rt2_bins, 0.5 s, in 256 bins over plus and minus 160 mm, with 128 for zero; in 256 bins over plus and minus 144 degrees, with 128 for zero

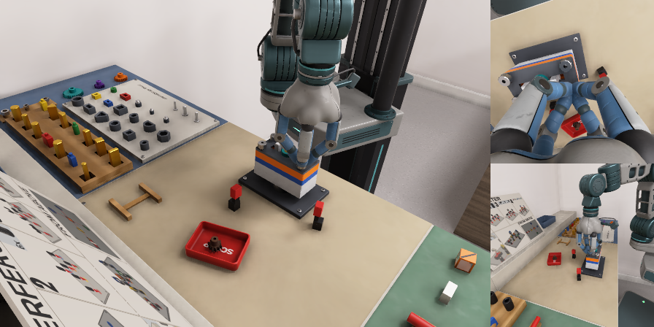R 367 375 122, 0 0 -100, 62 78 0, 0, tips 0 -9 156, 9 0 156, 0 9 156, -9 0 156. Base. Camera 740 841 537, -38 -71 -60, -89 45 3

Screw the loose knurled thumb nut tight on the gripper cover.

0 128 128 128 128 128 71 255 128 128 128 128 128 128 128 128 128 128 128 128 128 128 128
